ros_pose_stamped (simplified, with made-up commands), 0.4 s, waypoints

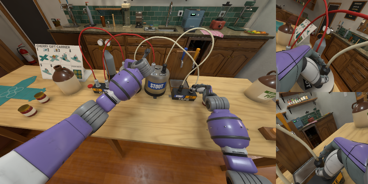R 625 -387 113, 78 35 -52, 44 -90 5, 20, tips 16 26 124, 23 62 125, 6 61 126, -10 43 56. L 731 25 231, 81 -25 -53, -31 -95 -2, 20, tips 16 -27 124, 24 -63 125, 6 -62 125, -10 -43 56. Base. Head 0 46. Camera 163 0 544, 70 0 -72, 0 -100 0
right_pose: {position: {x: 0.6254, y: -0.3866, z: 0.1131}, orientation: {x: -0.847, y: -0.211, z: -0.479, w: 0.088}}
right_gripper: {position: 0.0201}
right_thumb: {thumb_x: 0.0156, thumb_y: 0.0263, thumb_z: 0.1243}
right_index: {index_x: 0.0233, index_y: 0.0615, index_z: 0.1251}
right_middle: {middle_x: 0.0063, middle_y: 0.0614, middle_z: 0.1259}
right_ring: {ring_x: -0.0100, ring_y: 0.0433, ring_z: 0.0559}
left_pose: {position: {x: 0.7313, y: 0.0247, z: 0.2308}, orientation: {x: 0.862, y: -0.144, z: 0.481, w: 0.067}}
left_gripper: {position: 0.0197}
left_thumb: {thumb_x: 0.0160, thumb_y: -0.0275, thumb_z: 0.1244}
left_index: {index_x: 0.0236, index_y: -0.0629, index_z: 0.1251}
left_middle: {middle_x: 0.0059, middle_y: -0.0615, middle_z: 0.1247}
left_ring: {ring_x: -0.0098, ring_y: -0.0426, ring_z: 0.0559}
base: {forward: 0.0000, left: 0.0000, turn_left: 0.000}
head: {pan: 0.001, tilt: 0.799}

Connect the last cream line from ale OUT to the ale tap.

right_pose: {position: {x: 0.6237, y: -0.3805, z: 0.0865}, orientation: {x: -0.849, y: -0.210, z: -0.477, w: 0.090}}
right_gripper: {position: 0.0045}
right_thumb: {thumb_x: 0.0196, thumb_y: 0.0651, thumb_z: 0.1073}
right_index: {index_x: 0.0205, index_y: 0.0416, index_z: 0.1163}
right_middle: {middle_x: 0.0052, middle_y: 0.0415, middle_z: 0.1159}
right_ring: {ring_x: -0.0099, ring_y: 0.0429, ring_z: 0.0559}
left_pose: {position: {x: 0.7311, y: 0.0191, z: 0.2054}, orientation: {x: 0.863, y: -0.144, z: 0.479, w: 0.067}}
left_gripper: {position: 0.0040}
left_thumb: {thumb_x: 0.0196, thumb_y: -0.0647, thumb_z: 0.1076}
left_index: {index_x: 0.0206, index_y: -0.0439, index_z: 0.1181}
left_middle: {middle_x: 0.0049, middle_y: -0.0405, middle_z: 0.1137}
left_ring: {ring_x: -0.0098, ring_y: -0.0436, ring_z: 0.0555}
